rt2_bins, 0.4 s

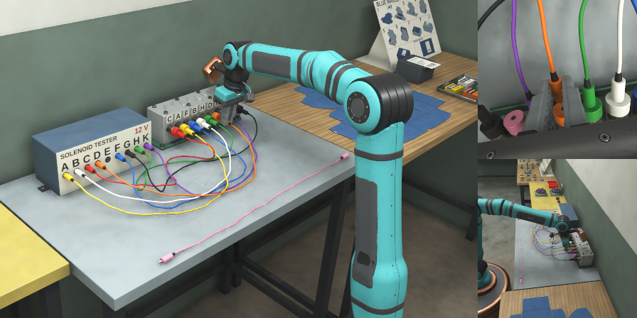R 695 -323 65, 17 -4 -98, 25 97 0, 12. Camera -126 1131 865, 41 -77 -49, -86 -50 6

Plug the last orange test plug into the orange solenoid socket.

0 132 127 128 128 128 128 254
